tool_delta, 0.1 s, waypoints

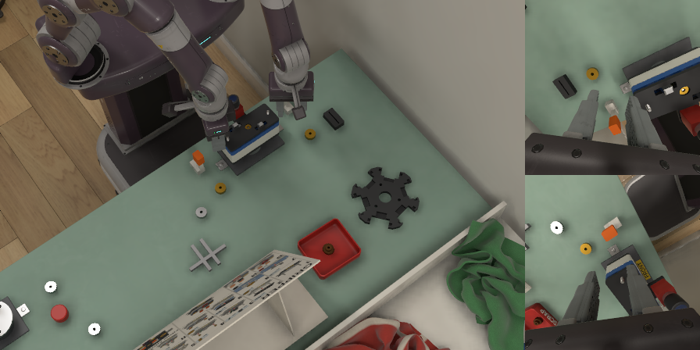R -149 1686 905, -1 100 0, -26 0 97, 38. L 17 1707 983, 1 100 -1, -100 1 1, 38. Base. Camera 1833, -3 90 43, 100 3 0

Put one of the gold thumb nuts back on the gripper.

R505470531500500435500 L499460557500501524500 B500500500
